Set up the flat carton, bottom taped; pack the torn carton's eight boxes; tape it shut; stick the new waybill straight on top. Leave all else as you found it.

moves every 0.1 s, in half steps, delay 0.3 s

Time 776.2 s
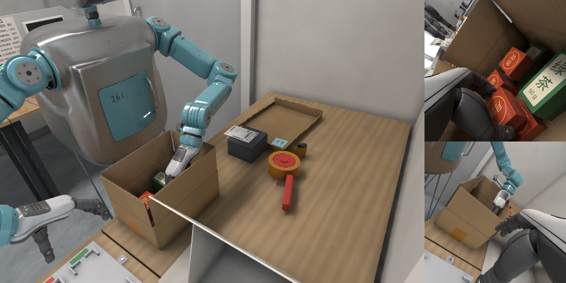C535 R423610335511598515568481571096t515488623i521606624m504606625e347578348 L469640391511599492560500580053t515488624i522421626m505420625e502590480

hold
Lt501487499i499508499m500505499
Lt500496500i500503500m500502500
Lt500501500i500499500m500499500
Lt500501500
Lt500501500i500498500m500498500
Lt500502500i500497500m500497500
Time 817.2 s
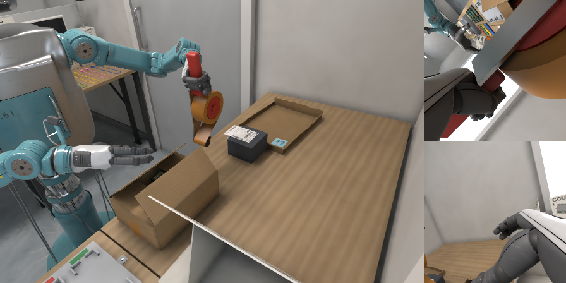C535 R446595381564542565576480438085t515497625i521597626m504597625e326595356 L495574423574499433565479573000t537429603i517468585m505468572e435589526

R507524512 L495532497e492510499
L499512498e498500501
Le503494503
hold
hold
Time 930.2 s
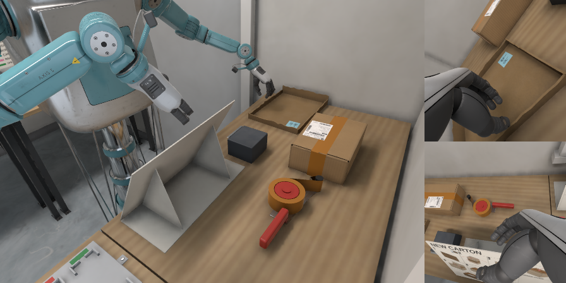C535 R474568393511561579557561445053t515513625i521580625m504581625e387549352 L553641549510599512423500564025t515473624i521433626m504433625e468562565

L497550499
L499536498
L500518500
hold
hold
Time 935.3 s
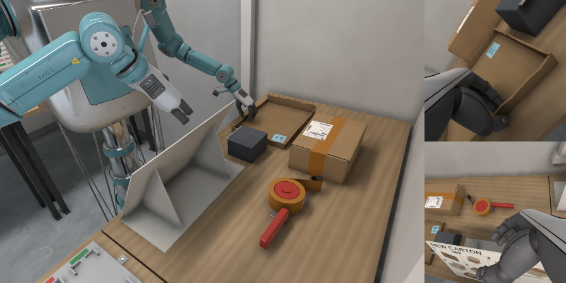C535 R474568393511561579557561445053t515513625i521580625m504581625e387549352 L530656522509599512421500561024t515474624i522434625m504436625e448577557

Li500501501
hold
L500492500
L500476500
L500456500
L500438500
L500424500
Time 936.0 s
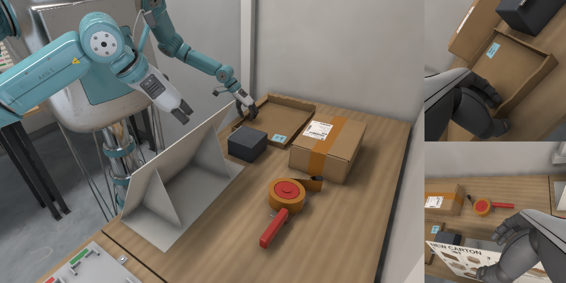C535 R474568393511561579557561445053t515513625i521580625m504581625e387549352 L530655522509599512421500561031t515476624i521430626m504430625e448576558

L500414500
L500420500
L500434500
L500456500
hold
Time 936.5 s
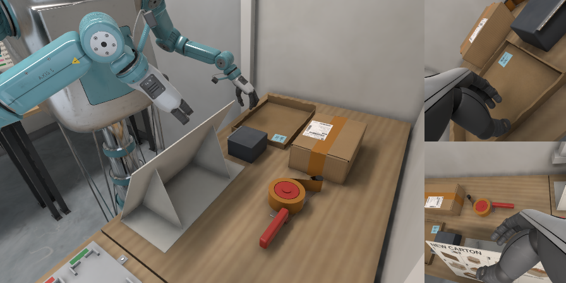C535 R474568393511561579557561445053t515513625i521580625m504581625e387549352 L530638522510599512421500561031t515476624i521430626m504430625e445571563

L500496500
hold
hold
hold
hold
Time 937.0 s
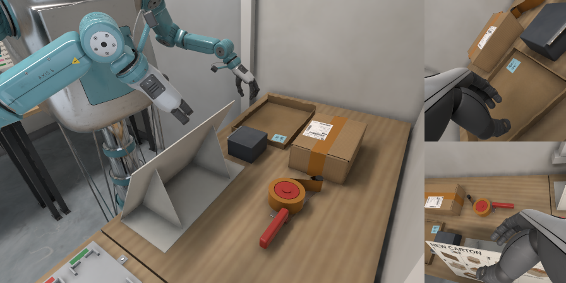C535 R474568393511561579557561445053t515513625i521580625m504581625e387549352 L530628522509599512421500561031t515476624i521430626m504430625e445568566

hold
hold
hold
hold
hold
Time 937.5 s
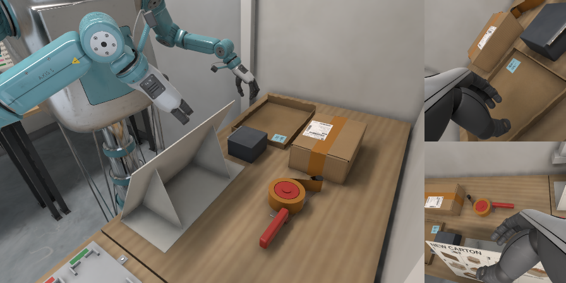C535 R474568393511561579557561445053t515513625i521580625m504581625e387549352 L530628522509599512421500561031t515476624i521430626m504430625e445568566

hold
hold
hold
hold
hold
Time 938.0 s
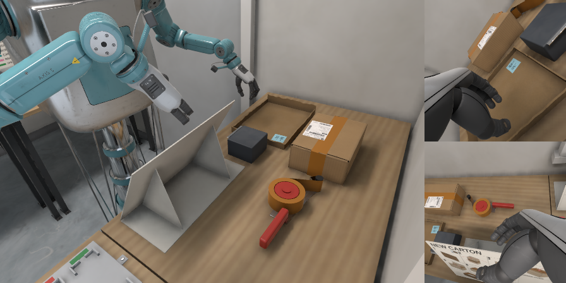C535 R474568393511561579557561445053t515513625i521580625m504581625e387549352 L530628522509599512421500561031t515476624i521430626m504430625e445568566

done
